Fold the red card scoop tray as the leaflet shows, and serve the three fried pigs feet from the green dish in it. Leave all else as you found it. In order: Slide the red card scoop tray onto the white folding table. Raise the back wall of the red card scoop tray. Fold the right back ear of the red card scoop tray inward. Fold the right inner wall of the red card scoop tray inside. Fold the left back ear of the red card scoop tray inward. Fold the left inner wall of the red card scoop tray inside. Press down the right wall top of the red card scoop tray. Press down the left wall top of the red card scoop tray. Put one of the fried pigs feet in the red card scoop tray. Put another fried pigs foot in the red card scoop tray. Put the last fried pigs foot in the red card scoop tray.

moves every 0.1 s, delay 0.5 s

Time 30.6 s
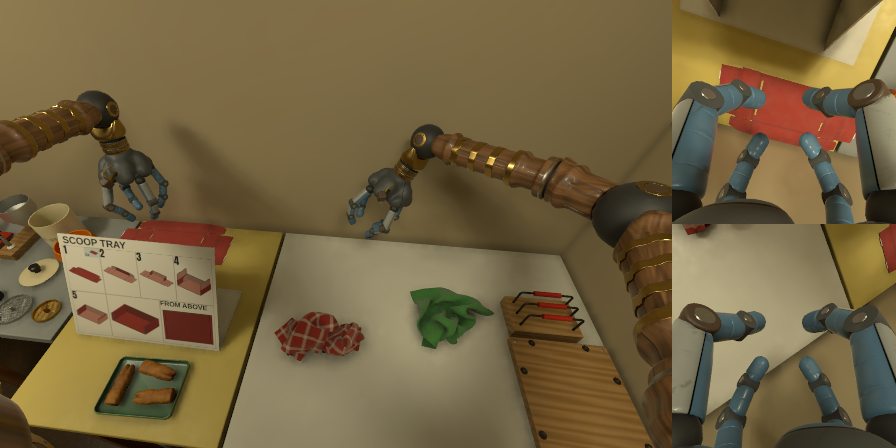C547 R523666409452587488477500597062t500459679i541500679m500540679r460500679e617586332 L364658414503599484442488419062t500541679i541500679m500459679r460500679e362569321

R500531499e489518503 L500551498
R500531500e489520501 L500549498
R500531499e489520500 L500548497
R501529498e488519501 L500547497501499501500
R501529498e488518500 L500548497
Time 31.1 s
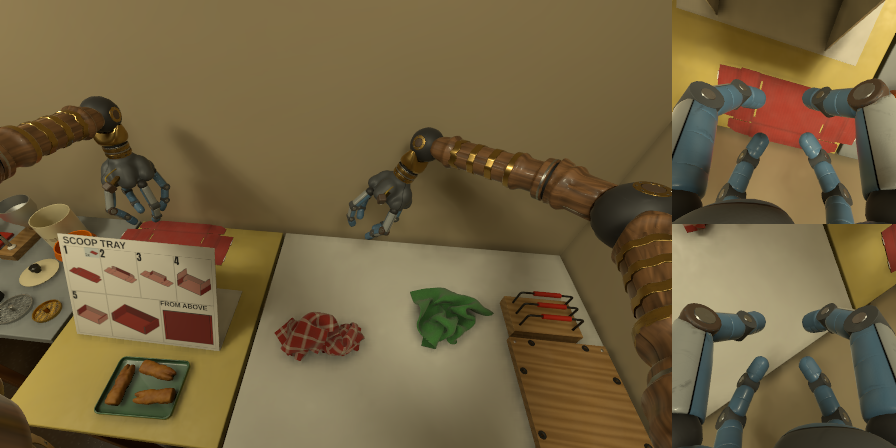C547 R523669409452587488477500597062t500459679i541500679m500540679r460500679e616586333 L364664414503599484442488419062t500541679i541500679m500459679r460500679e362571322

R501528499e487518500 L501545497
R501517499e490512501 L501527497
Re493504502 L501508498
hold
R501498498 L501497498500500500500
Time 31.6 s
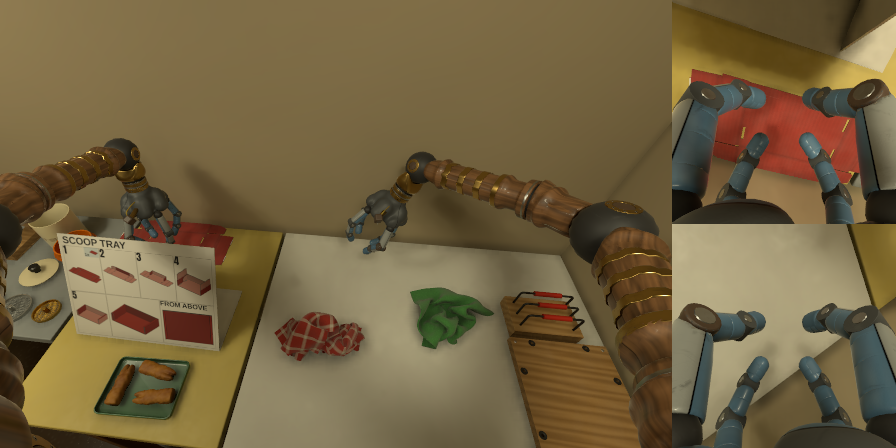C547 R523687409451587488477500597062t500459679i541500679m500540679r460500679e613595332 L363692413503599483443488419062t500541679i541500679m500459679r460500679e368587325

hold
hold
Lm500489500r489500500
L501498498m500481504r481500504
Lm500481503r481500503
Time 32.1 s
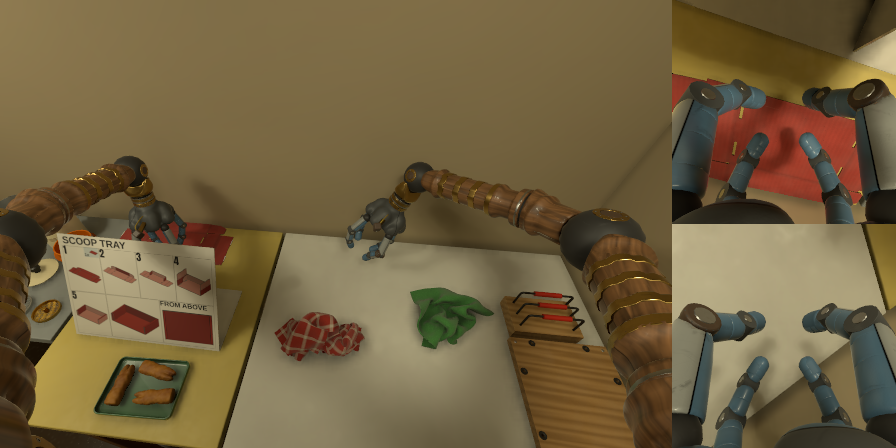C547 R523693409452587488477500597062t500459679i541500679m500540679r460500679e610600332 L363702413503599484443488419062t500541679i541500679m500459679r460500679e371595326

Lm500481502r481500502
Lm500481501r481500501
Lm500481500r481500500
Lm500480499r480500499
Lm500480498r480500498
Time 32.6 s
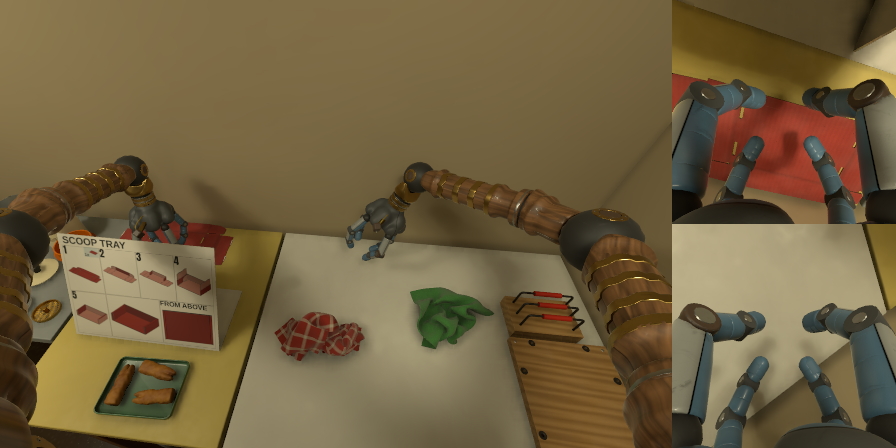C547 R523693409452587488477500597062t500459679i541500679m500540679r460500679e610600332 L363702413503599483443488419075t500541679i541500679m500446681r447500681e372595327

Lm500480497r480500497
Lm500481496r481500496
Lm500481495r481500495
Lm500481494r481500494
Lm500483494r483500494
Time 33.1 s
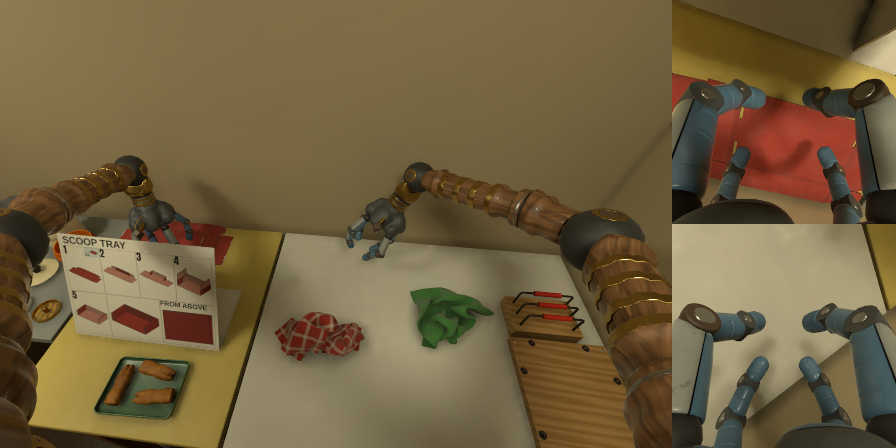C547 R523693409452587489477500597062t500459679i541500679m500540679r460500679e610600332 L363702413503599483443488419104t500541679i541500679m500418682r418500682e372595327

Lm500487495r487500495
L501498498m500490496r490500496
Lm500492497r492500497
Lr494500498
L501498498
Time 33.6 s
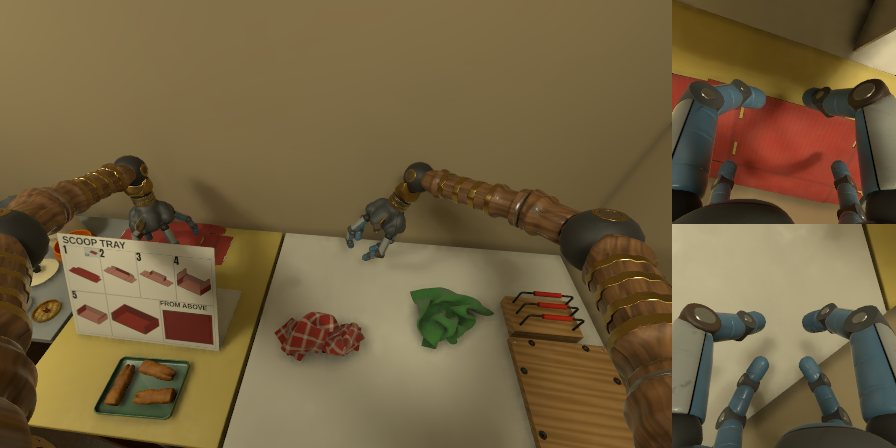C547 R523693409452587489477500597062t500459679i541500679m500540679r460500679e610600332 L363702413503599483443488419133t500541679i541500679m500388676r389500676e372595327

hold
hold
L501502498
L501506498
L502508499
L502508499
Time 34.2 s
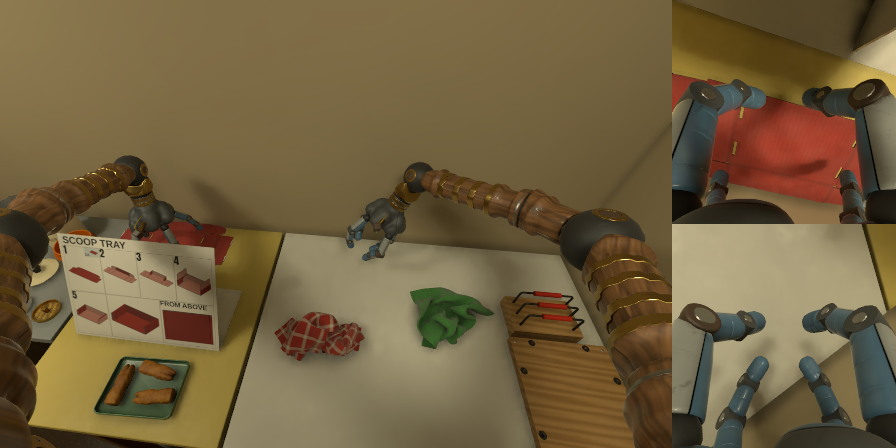C547 R523693409452587489477500597062t500459679i541500679m500540679r460500679e610600332 L363702413503599483443488419148t500541679i541500679m500374670r373500670e372595327

L502509499
L501508499
L501508498
L501508498
L502508498
L502507498
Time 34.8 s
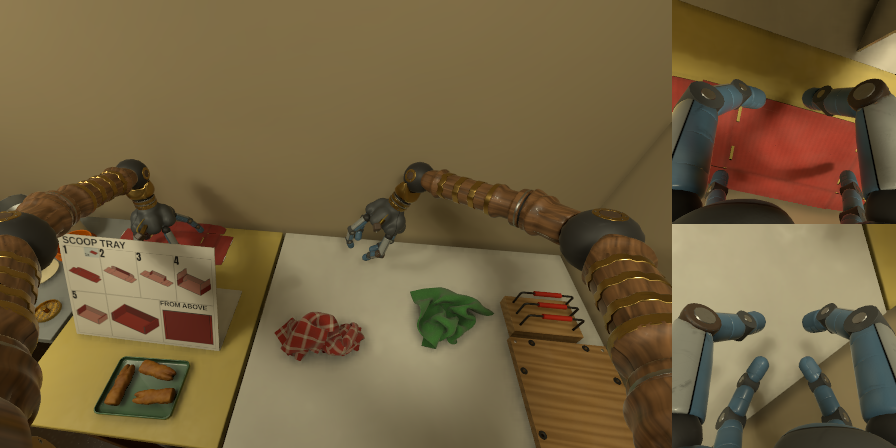C547 R523693409452587489477500597062t500459679i541500679m500540679r460500679e610600332 L363705413503599483443488419148t500541679i541500679m500374670r373500670e374597327

L501506498
L501505498
L501505497r501499500
L503505496
L515505494m498500499r501497499
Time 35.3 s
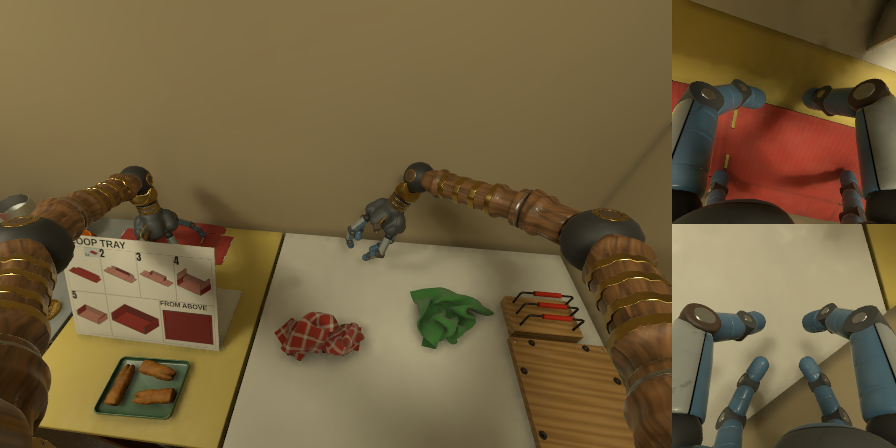C547 R523693409452587489477500597062t500459679i541500679m500540679r460500679e610600332 L363711413503599483443488419148t500541679i541500679m500374670r373500670e378601329

L528504492r502497500e502500500
L536503490r505497502e502498502
L537502490m503504503r508498506e506500504
L536501490e509502507
L535501490
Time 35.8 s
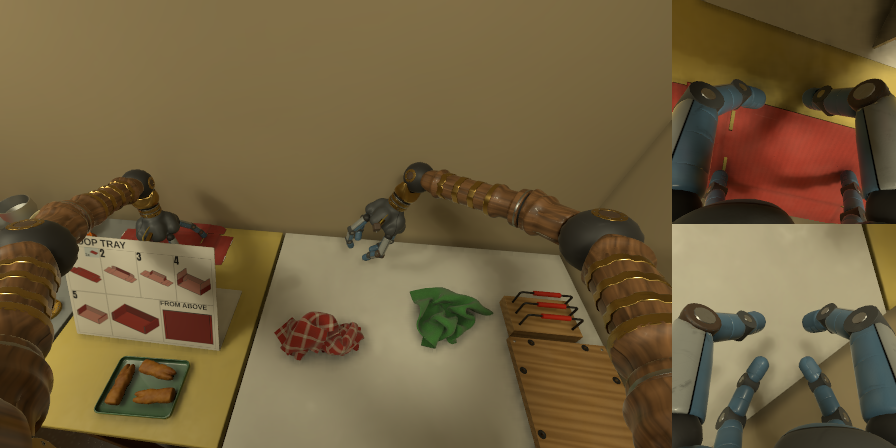C547 R523693410452587489477500597062t500459679i541500679m500540679r460500679e610600333 L362713415503599486443490418148t500541679i541500679m501373670r373501669e377603329

L535502490
L535503491
L536503491497502499500
L536503490e513503510
L536503490e514502511
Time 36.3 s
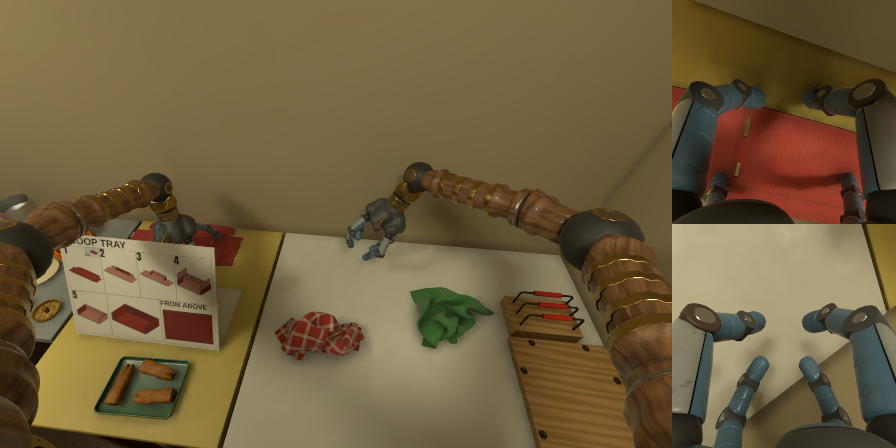C547 R523693410452587489477500597062t500459679i541500679m500540679r460500679e610600332 L378713411502599486444490418150t500541679i541500679m498372669r371499669e371599325

L536502491e515504511
L535502491e516506512
L535502491e517506512
L535503491497502499500e517506512
L535503491
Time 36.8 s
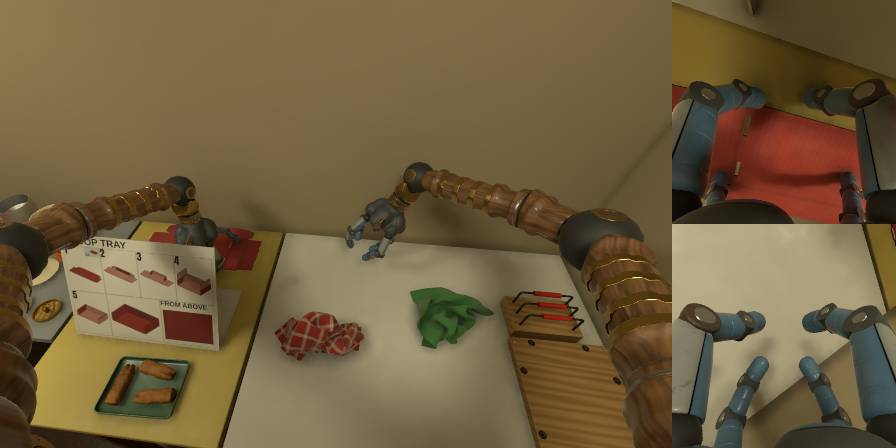C547 R523693410452587489477500597062t500459679i541500679m500540679r460500679e610600333 L396713408502599487443490418149t500541679i541500679m499372669r372499669e371599325

L536502491496503499500
L536502491496503499500
L535503491497503499500e520505514
L535503491497503499500
L535503491497503500500
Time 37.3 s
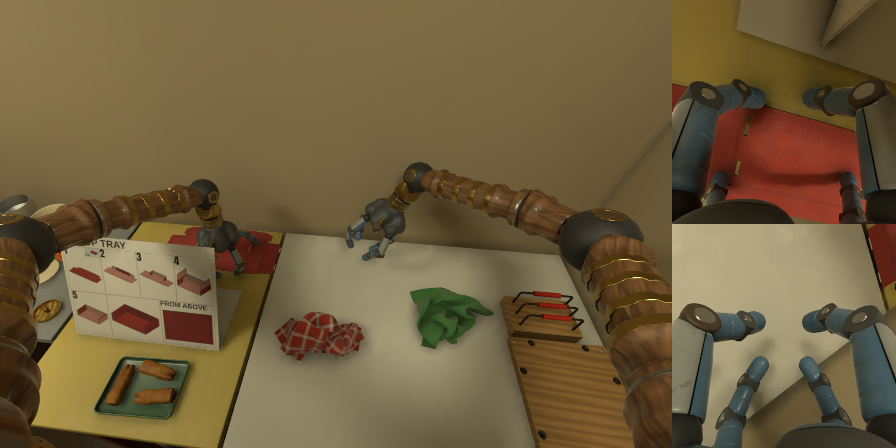C547 R523693410452587489477500597062t500459679i541500679m500540679r460500679e610600333 L413713404502599487443490418149t500541679i541500679m499372669r372499669e373598327

L535503491497504500500
L535503490496504499500
L535502490496504499500e524506513
L535503489e524503514
L535503489497504500500
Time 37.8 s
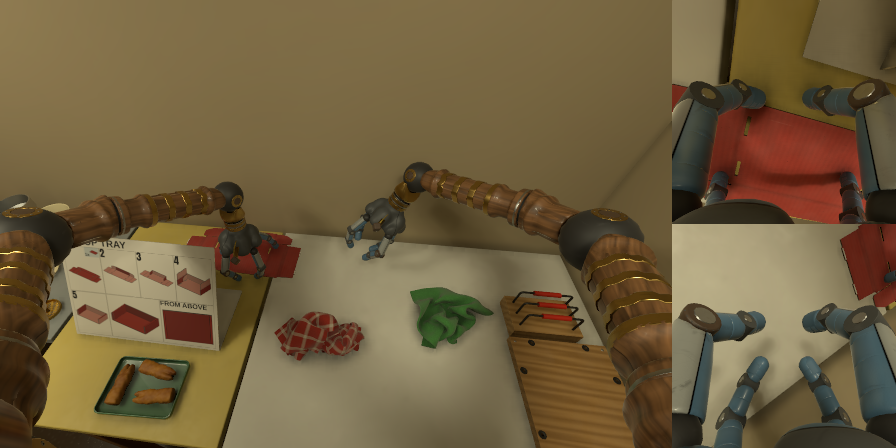C547 R523693410452587489477500597062t500459679i541500679m500540679r460500679e610600333 L431713401502599487441490420149t500541679i541500679m499373669r372499669e378598331

L534503488497504499500
L533503486497504499500
L532503484497505500500
L532503481496505500500e522506509
L530503479496505499500e521506509
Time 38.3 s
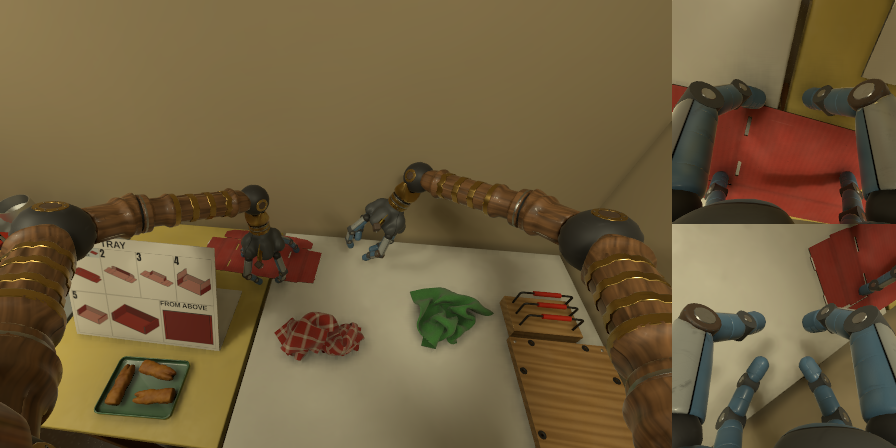C547 R523693410452587489477500597062t500459679i541500679m500540679r460500679e610600333 L449713398501599486438490423149t500541679i541500679m499372669r372499670e385598336

L529503477497505500500e518505507
L528503476497506500500e517506506
L526503475496506500500e518508506
L525502474496506500500e516507505
L525503473497506500500e517507505
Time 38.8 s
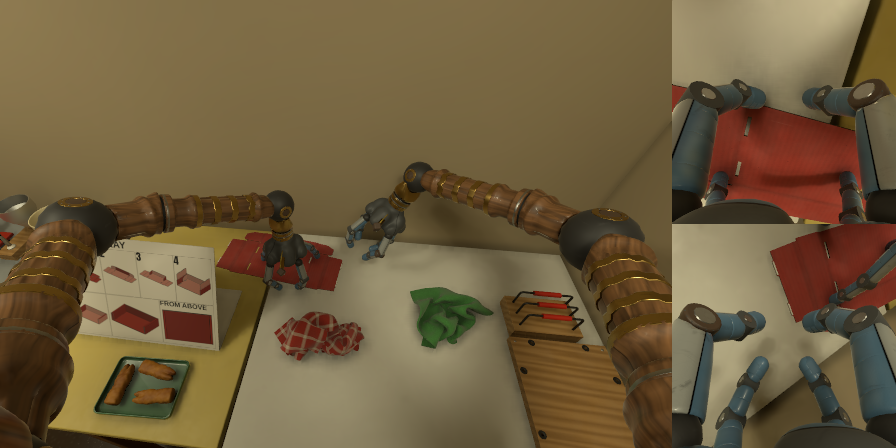C547 R523693409452587489477500597062t500459679i541500679m500540679r460500679e610600332 L465713392500599486433490426149t500541679i541500679m499372669r372499670e392600340

L524503473497506500500e517507505
L522502474496505500500e517507505
L514501482497504500500
L505498492
L501487496
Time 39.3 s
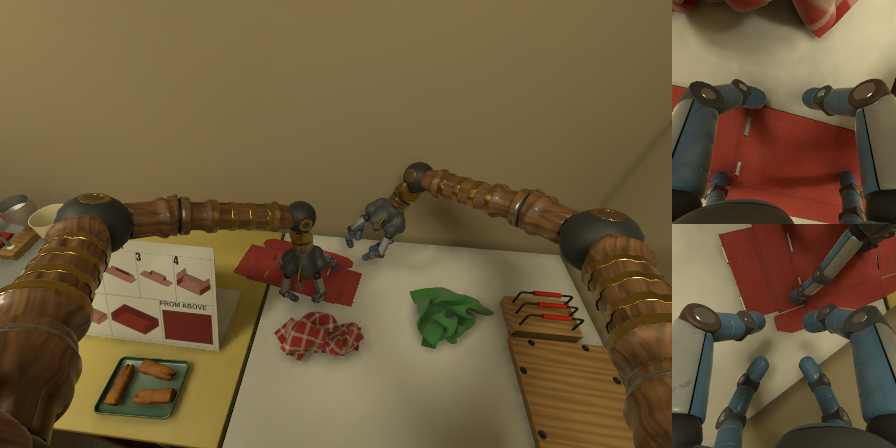C547 R523693409452587489477500597062t500459679i541500679m500540679r460500679e610600332 L479713380499599486427490432149t500541679i541500679m499372669r372498670e398600342

L500477498m500501501r499503499
L499481499
Lm500499499r497502497
L500499498499500500500r499500499
hold
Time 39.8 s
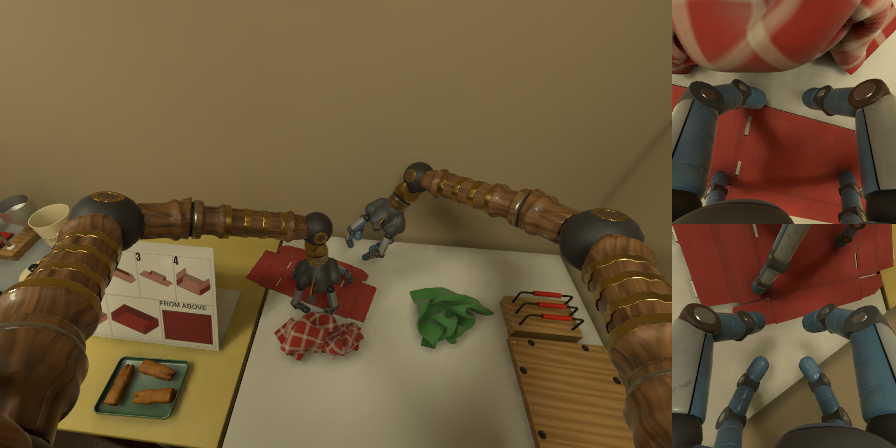C547 R522693409451587489477500597062t500459679i541500679m500540679r460500679e609600332 L488713372498599486423490437148t500541679i541500679m500373670r374498671e401600344

hold
hold
R499499498 L499500499
hold
R499499499
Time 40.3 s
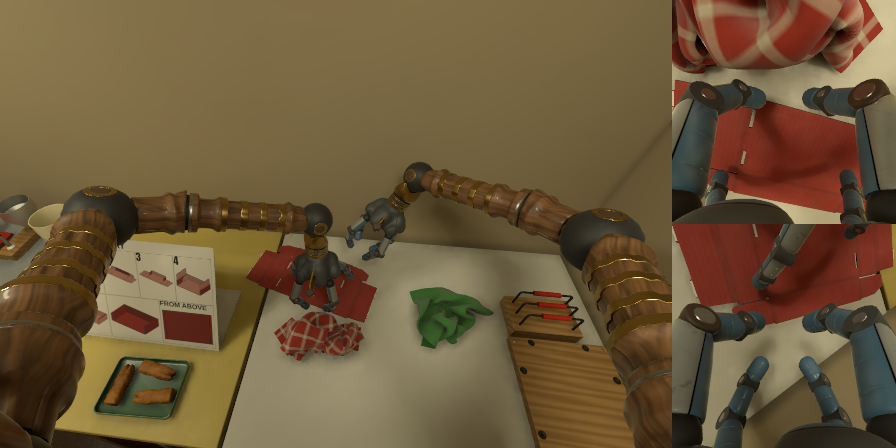C547 R523693409452587489477500597062t500459679i541500679m500540679r460500679e610600332 L488706371498599484422488438147t500541679i541500679m500374670r374501670e400598344

L500500499
hold
hold
Lm500516508r517500508
Lm500519508r519500508
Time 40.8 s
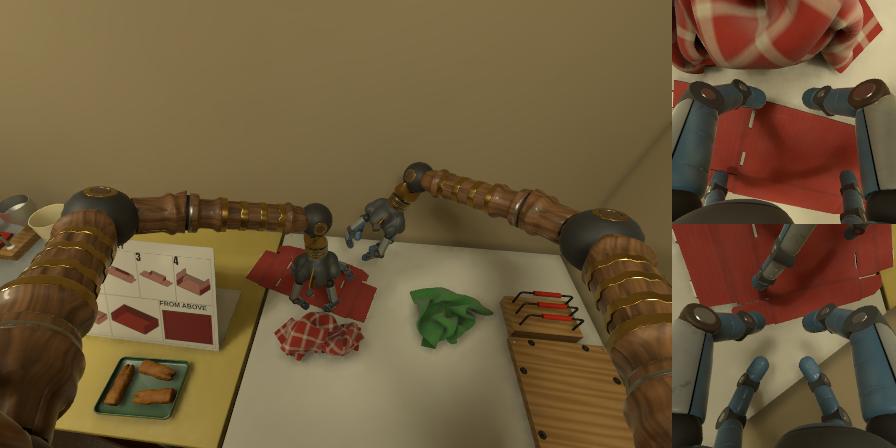C547 R522693409452587489477500597062t500459679i541500679m500540679r460500679e610600332 L488706371498599484422488438148t500541679i541500679m500374670r374500670e400598344

Lm500519508r519500508
Lm500519506r519500506
Lm500519505r519500505
Lm500520504r520500504
Lm500520503r520500503
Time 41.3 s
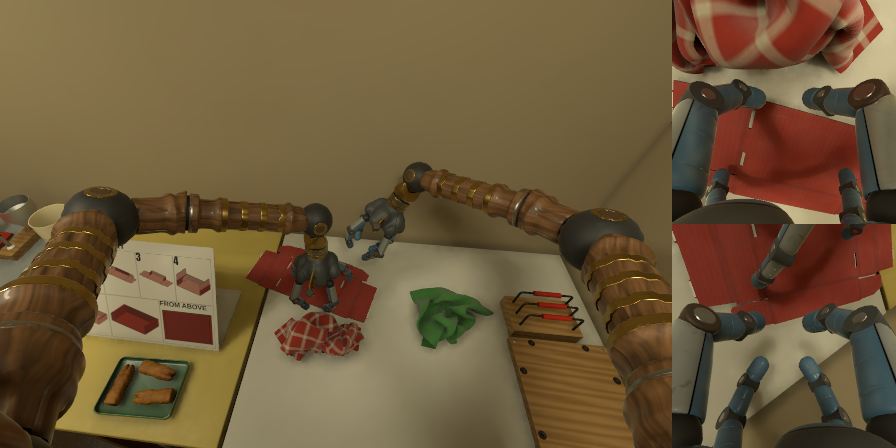C547 R522693409452587489477500597062t500459679i541500679m500540679r460500679e609600332 L488707371498599484423488438141t500541679i541500679m500381674r381500674e400598344

Lm500520502r520500502
Lm500520501r520500501
Lm500520500r520500500
Lm500519499r519500499
Lm500519498r519500498
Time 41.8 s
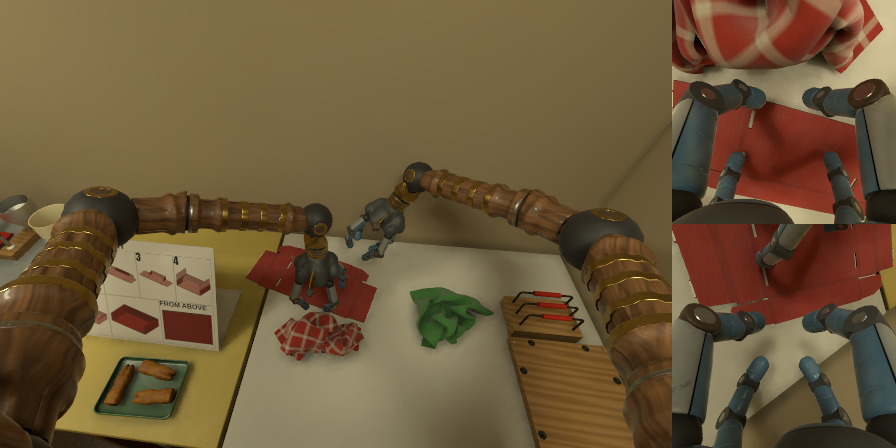C547 R522693409452587489477500597062t500459679i541500679m500540679r460500679e609600332 L488707371498599484423488438111t500541679i541500679m500411682r411500683e400598344

R498499499 L499499500500501500500m500517497r516500497
R487501500 L494498503501507499500m500513497r512500497e501495502
R474504501 L489497506502513499500m500508497r508500497
R468506502 L485497508503515499500
R467506502e469506510 L485497508503515499500m500502499
